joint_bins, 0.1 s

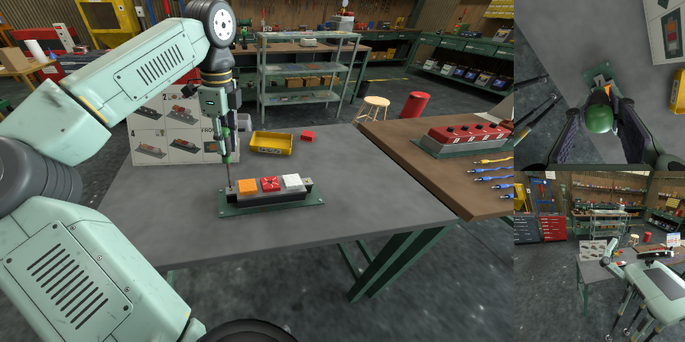R joints -56 114 67 94 62 109 -115, 680 23 223, -1 0 -100, 92 -38 -1, 31. Torso joints 616. Base. Head -7 40. Camera 240 -10 495, 76 -9 -64, -11 -99 0

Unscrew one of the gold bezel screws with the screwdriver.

129 126 126 128 130 130 172 57 128 128 128 128 128 128
